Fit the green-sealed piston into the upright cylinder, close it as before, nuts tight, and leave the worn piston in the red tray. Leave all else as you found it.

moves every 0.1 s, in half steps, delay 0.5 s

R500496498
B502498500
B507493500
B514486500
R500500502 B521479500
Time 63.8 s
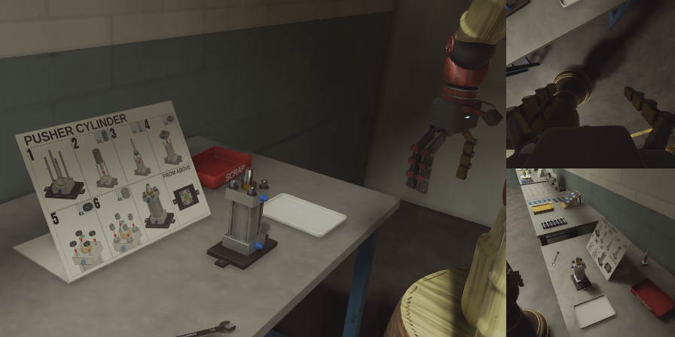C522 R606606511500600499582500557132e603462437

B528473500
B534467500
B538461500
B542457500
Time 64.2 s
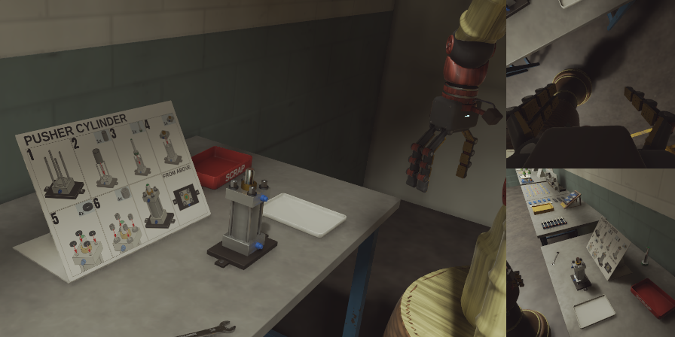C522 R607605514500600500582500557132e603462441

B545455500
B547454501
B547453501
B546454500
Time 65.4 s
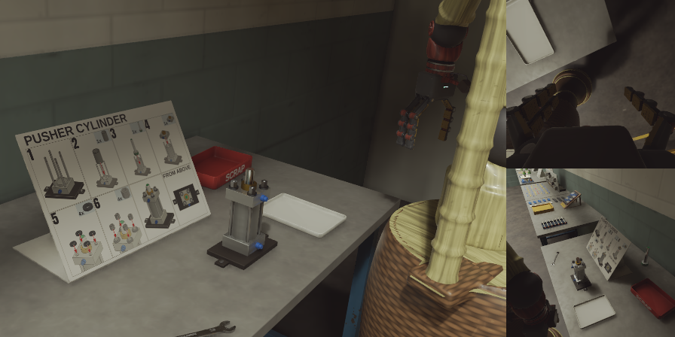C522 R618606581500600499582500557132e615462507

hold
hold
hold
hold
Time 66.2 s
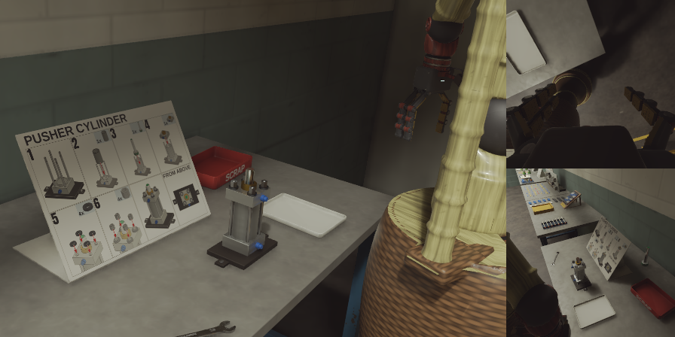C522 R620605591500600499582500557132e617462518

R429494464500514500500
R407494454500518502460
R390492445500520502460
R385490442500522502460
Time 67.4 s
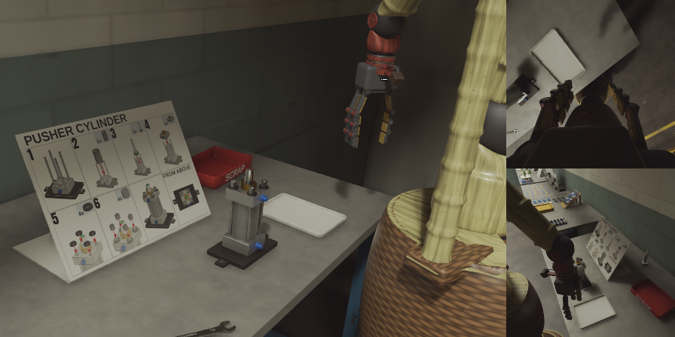C522 R576603570502600501595498530068e605459503

R382490443497524506500
R382490443497524504500
R384490444497522504500
R388490444497522504500
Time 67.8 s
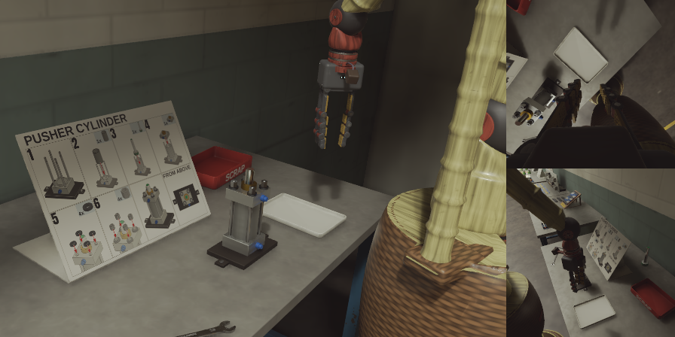C522 R552601558502600501599498514032e599459500

R401492451497520504500
R422492461499516504500
R452494475499510504500
R476494487
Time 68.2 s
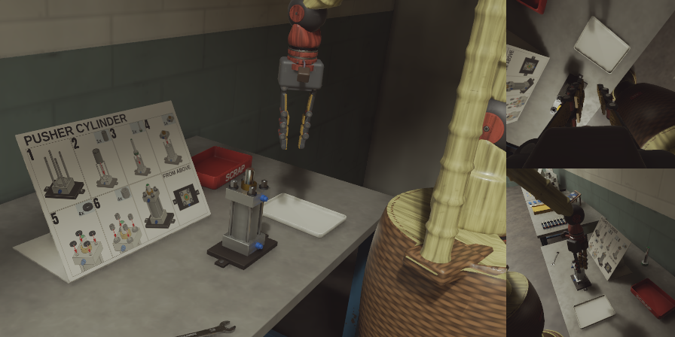C522 R528600546501600501600499498028e590460500

R489494494498504502500
R489494496
R489496494
R491498492500502502500
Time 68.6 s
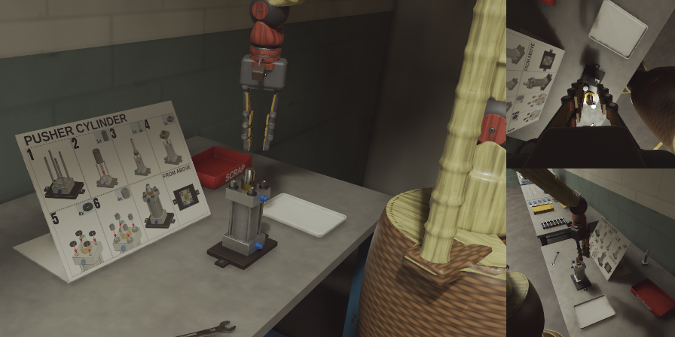C522 R511599538501600501599499486028e582462500

hold
R500496498
hold
hold
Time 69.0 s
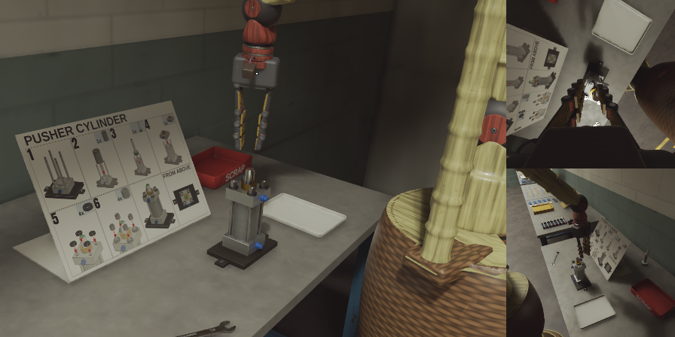C522 R509599537500600500599500485028e580463500

hold
hold
hold
R506494499
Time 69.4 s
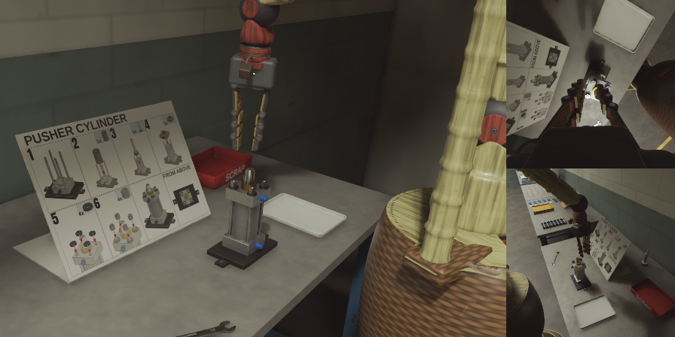C522 R508599536500600500599500484028e580463500

hold
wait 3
R507516497
R511538494500502500500
R514564492
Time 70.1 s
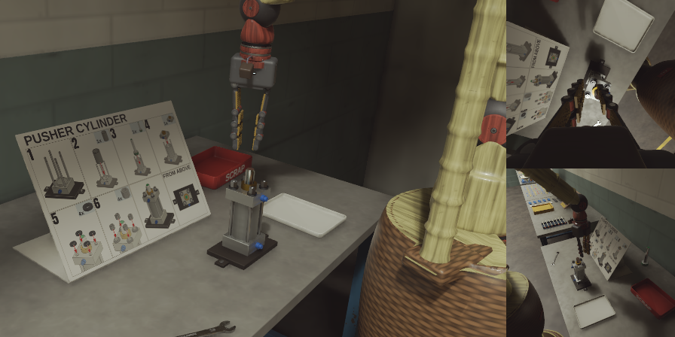C522 R508599536500600500599500484028e581462499

R511570494
R509562498
R504540499
R504518499
R502502498
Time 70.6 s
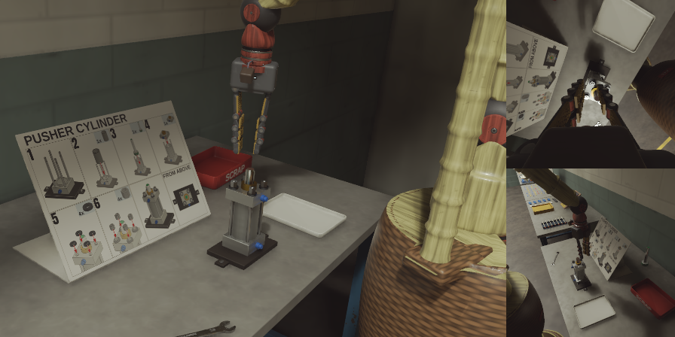C522 R509604536500600500599500483028e578465501

hold
hold
hold
R502498500
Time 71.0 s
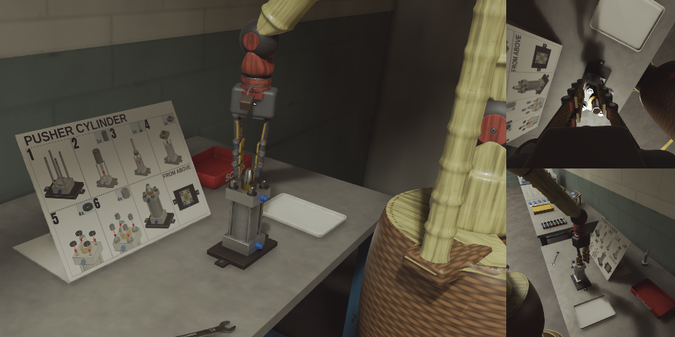C522 R510616535500600500599500483028e573468504

R504502501
R504504499
R504506499
R502506498
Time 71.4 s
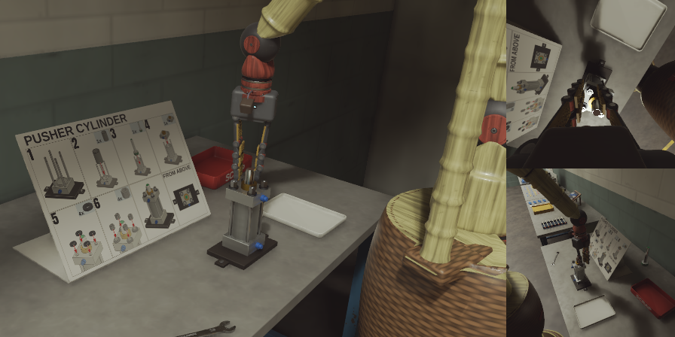C522 R510616535500600500599500483028e573468504

R502506500
R502496500
hold
hold
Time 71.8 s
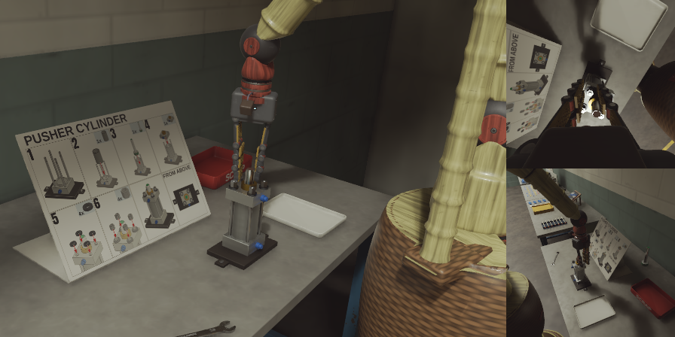C522 R510617535500600500599500483028e572469504

hold
hold
hold
R502496500500500500490
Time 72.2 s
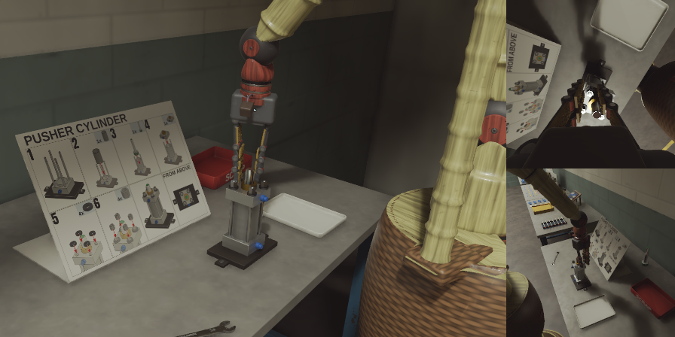C522 R510617535500600500599500483028e572469504

R502492500
R502486500500504500500
R504488499500528500500
R507492497500556500500
R507496497500572500500
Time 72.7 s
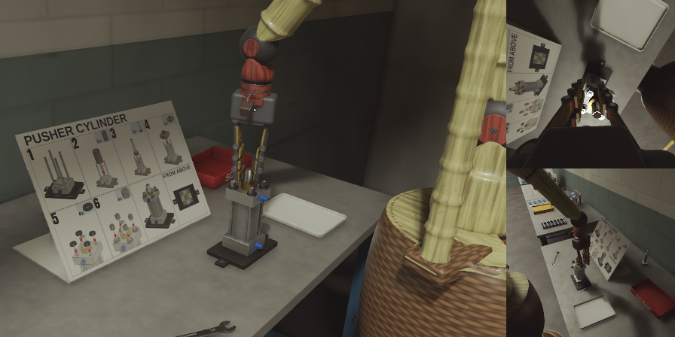C522 R510617535500600500599500483028e572469504

R506496499500570500489
R504496499500548500500
R504496499500522500500
hold
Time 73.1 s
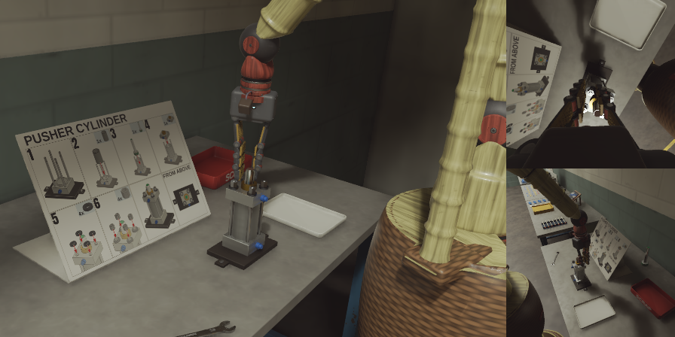C522 R510616535500600500596500471018e573468504

hold
R502496500500466500500
R500496502500430500500
R498496502500398500500
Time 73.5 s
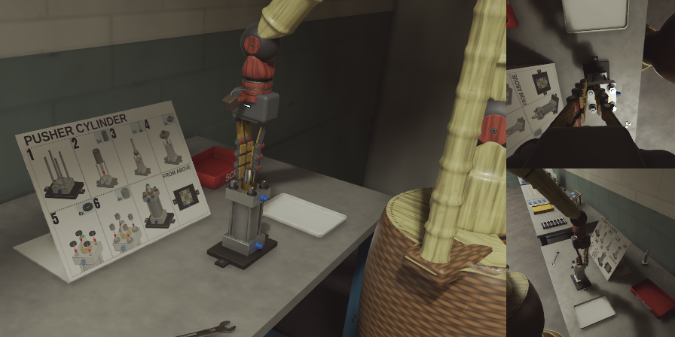C522 R510616535500600500576500435014e573468503

R496496501500386500500
R496496499500390500500
R498496498500408500510
R500496498500444500504
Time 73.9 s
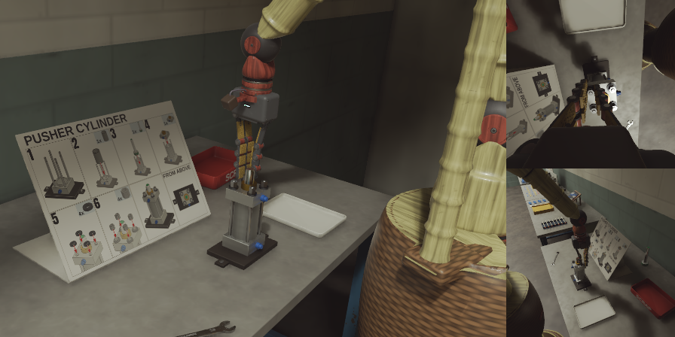C522 R510616535500600500584500446013e573468504

R502496498500476500500
R504498499500494500500
R504498503500502500500
R497498518500528500500
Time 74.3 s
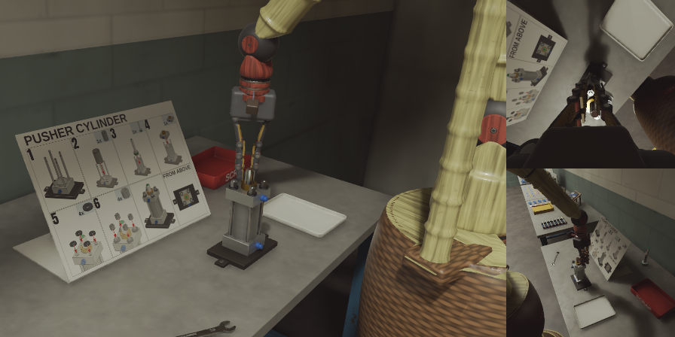C522 R509616536500600500598500518013e572468504

R492496531500554500500
R511496527500570500500
R531496506500568500500
R530496471502546500500
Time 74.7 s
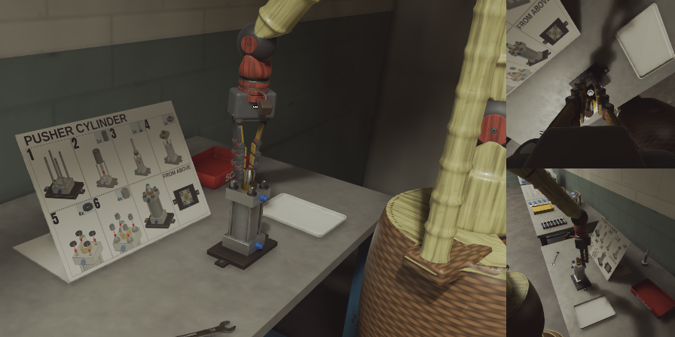C522 R509616535500600500594500535018e572469504

R507494450
R492498454
R485498483
R487498524498498500500
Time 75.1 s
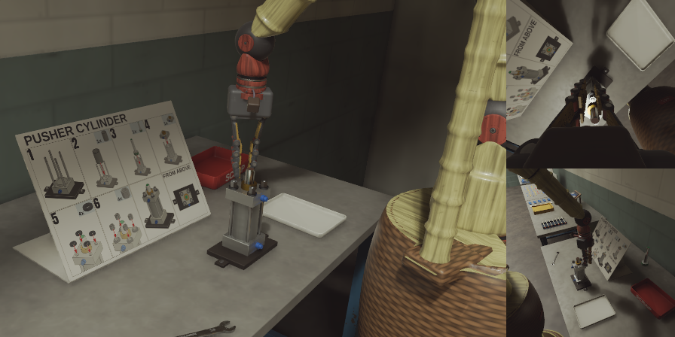C522 R509616540501600499600499499018e572469506

R501498551
R516498544
R526498515
R520496469
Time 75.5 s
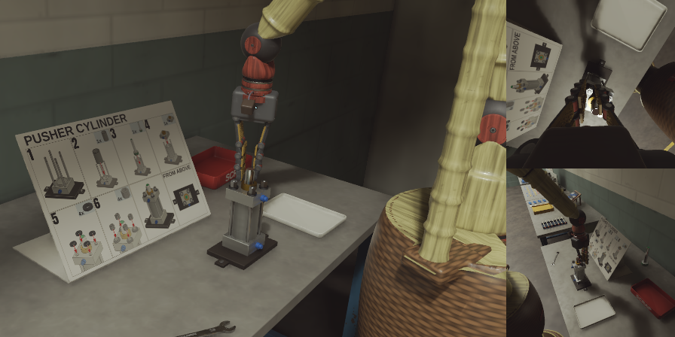C522 R510616533500600501599500484018e572468502

R502494445
R491498451
R485498483
R489498526
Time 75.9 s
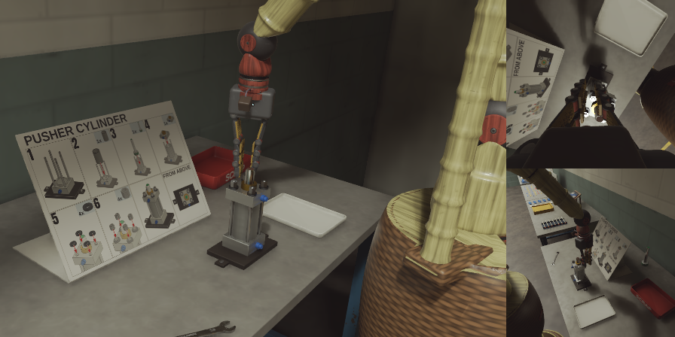C522 R510616541501600499599499485018e573469506

R502498553
R516498544
R524498513
R520496469
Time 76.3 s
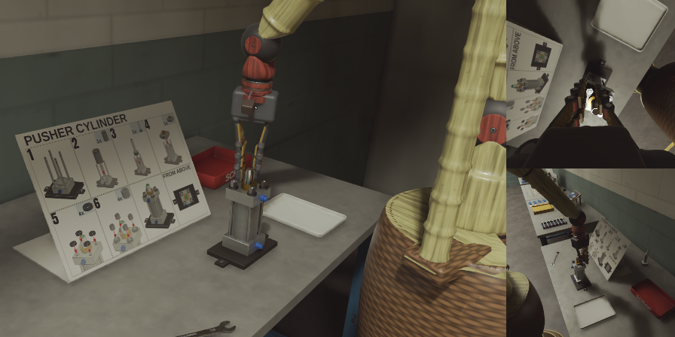C522 R509616533500600501599500485018e572468502

R502494445
R491496451
R485498483
R489496528
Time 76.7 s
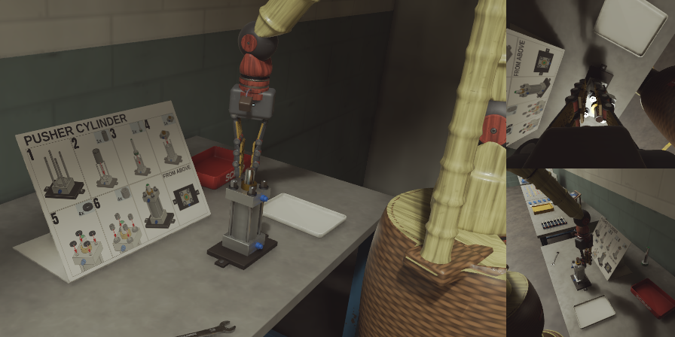C522 R510616541500600499599500485018e573469506

R502498553
R516498544
R526498511
R520496467
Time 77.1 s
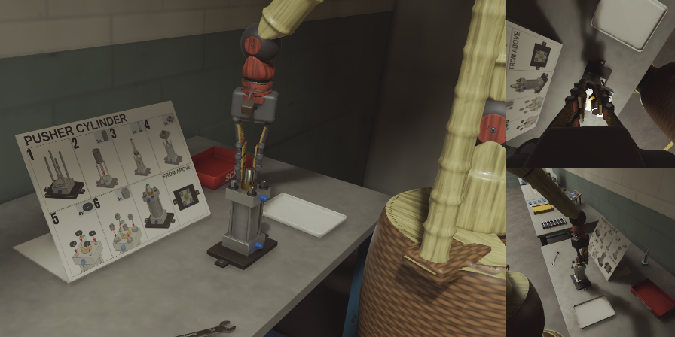C522 R509616533500600501599500485018e572468503

R502494445
R490498453
R485498483
R489498526
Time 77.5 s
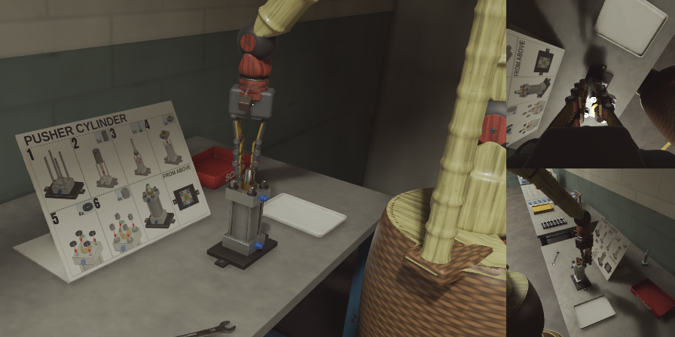C522 R510616541501600499599499485018e573469506

R503498551
R516498544
R524496513
R520496469
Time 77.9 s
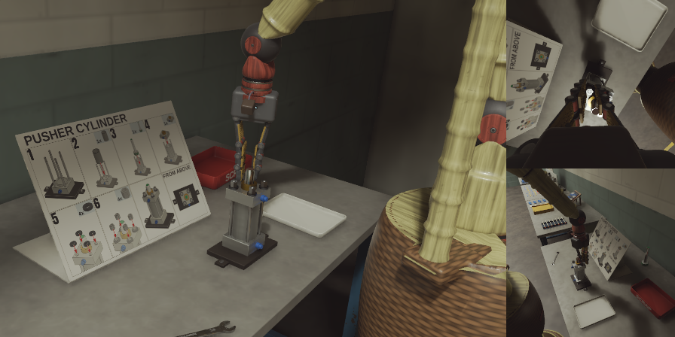C522 R509616533500600501599500485018e572468503

R502494445
R490496453
R485498483
R489498528
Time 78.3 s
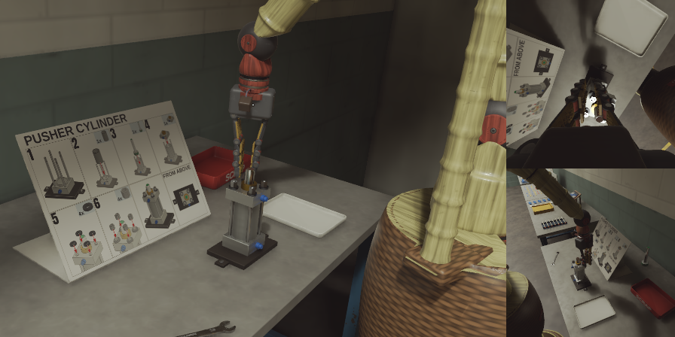C522 R510616541500600499599499485018e573469506

R503498551
R514498543
R526498511
R520498469
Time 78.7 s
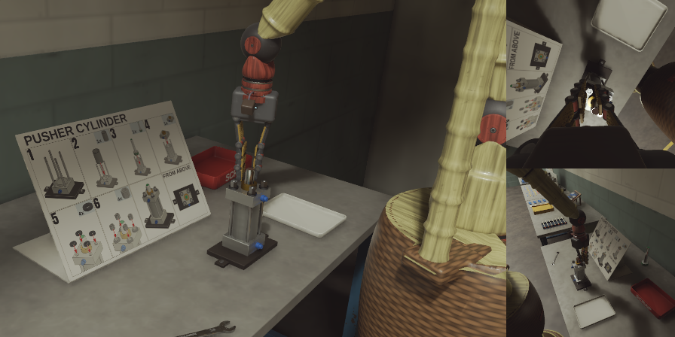C522 R509616533500600501599500485018e572468503

R504494446
R490496453
R485498483
R489498526
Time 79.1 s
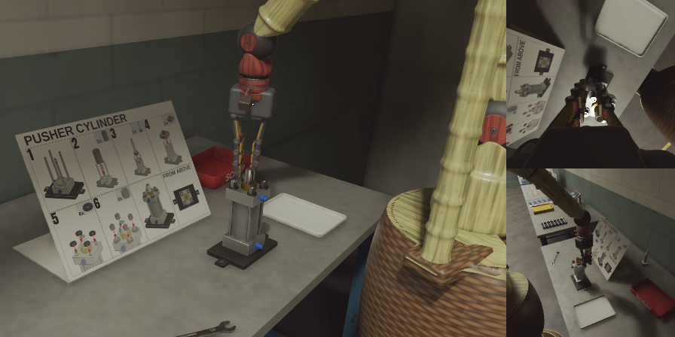C522 R510616541500600499599499485018e573469506

R503498551
R514496543
R526498513
R520496469
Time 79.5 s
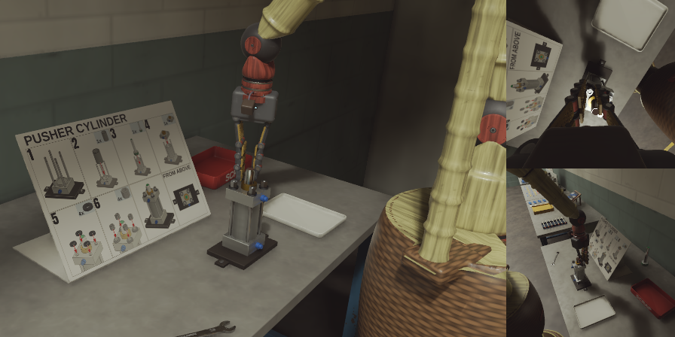C522 R509616533500600501599500485018e572468502

R504494446
R489496451
R484498479
R484498501
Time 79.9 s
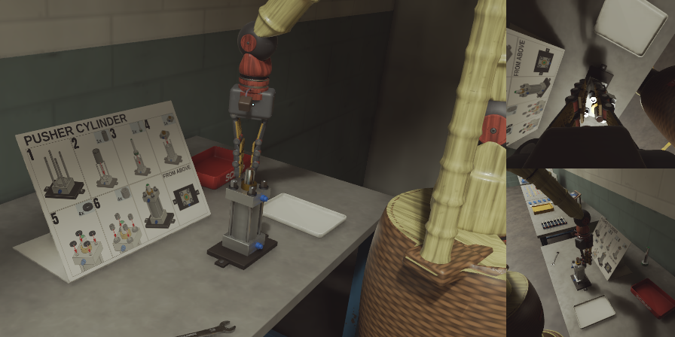C522 R510616541500600499599499485018e573469506

hold
hold
hold
hold
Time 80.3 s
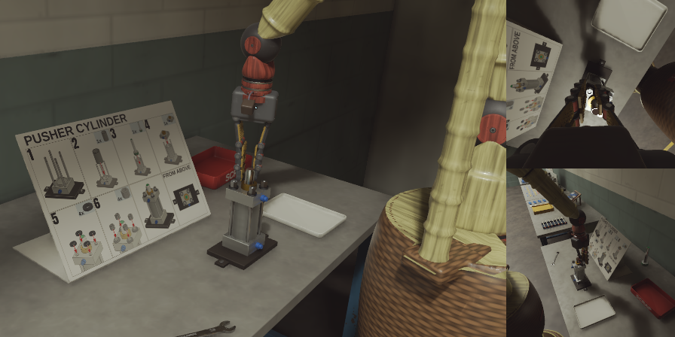C522 R509616533500600501599500485018e572468502

R501496527
R507496550
R518496544
R526496513
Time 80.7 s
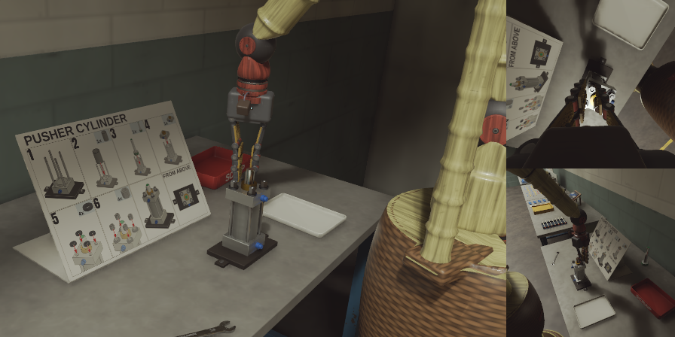C522 R508616533501600500599499485018e571469503

R522496470
R504494448
R490498453
R483498485
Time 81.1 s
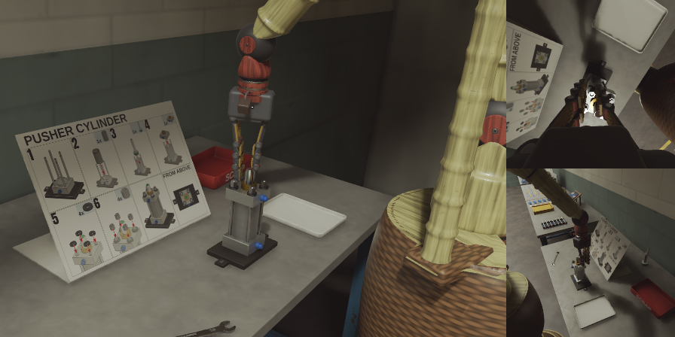C522 R509616540500600500599500485018e571469506

R489496528
R503498551
R517496542
R527498509
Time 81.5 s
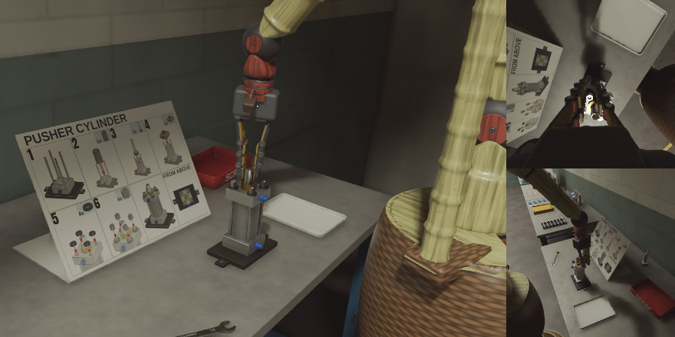C522 R510616534500600501599501485018e573468502

R520496469
R502494447
R490498455
R485498483
